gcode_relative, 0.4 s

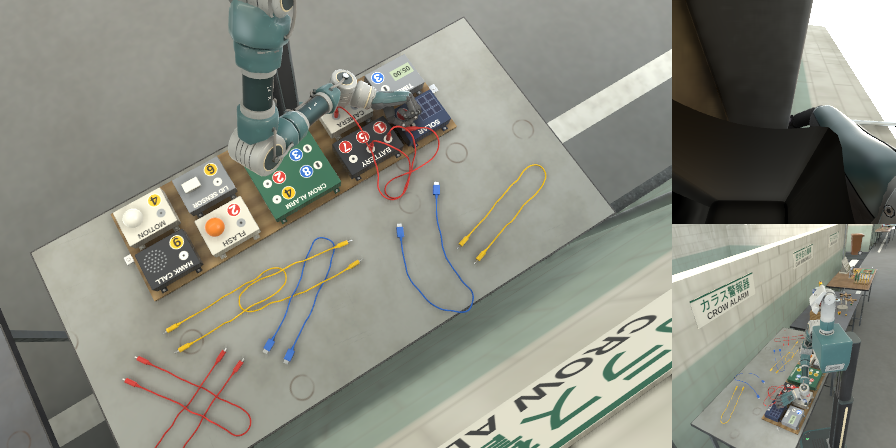R 369 -42 41, 80 -36 -48, 53 79 30, 0, tips 11 46 103, 22 47 103, 6 43 72, -10 40 63, -21 39 57. Base. Camera 412 -634 1187, -10 22 -97, 91 42 0

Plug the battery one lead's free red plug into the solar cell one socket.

G91 G1 X0.5 Y0.4 Z19.1 A0.0 B0.0 C0.0 S0.4
M100 (index) 0.5 0.9 -0.2
M100 (middle) 0.0 0.1 -2.4
M100 (ring) 0.1 0.9 -1.8
M100 (little) -0.6 1.1 -2.1
